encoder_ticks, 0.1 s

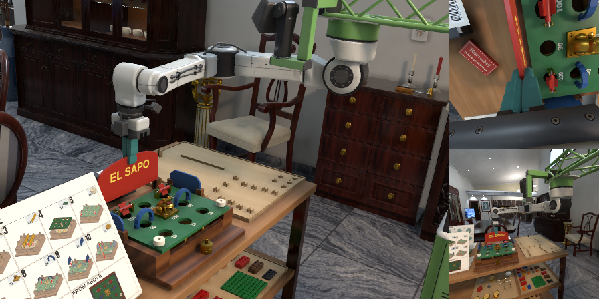R joints -8 88 -92 89 88 -87 7, 754 426 208, 0 0 -100, -100 0 0, 5. Torso joints 484. Base. Camera -113 1368 720, 48 -80 -35, -84 -54 8
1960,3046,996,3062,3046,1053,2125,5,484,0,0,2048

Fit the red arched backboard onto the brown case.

1959,3042,993,3061,3041,1056,2124,0,484,0,0,2048
